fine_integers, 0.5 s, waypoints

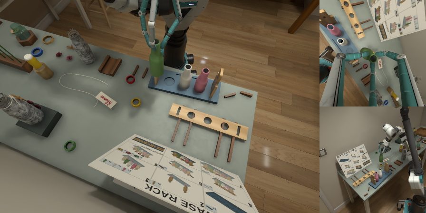R 515 -150 293, 40 -14 -91, 17 -96 22, 23, tips 0 -19 198, 13 8 198, -18 10 198. Base. Camera 877 -156 656, -41 1 -91, 7 100 -2
51525,-15025,29342,28839,3111,5795,2337,0,-1866,19777,1291,814,19760,-1787,970,19840,0,0,0

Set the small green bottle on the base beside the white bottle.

46697,-9471,21129,29056,3169,5127,822,-100,-66,19177,-709,-385,18960,713,-832,18640,5,-18,2
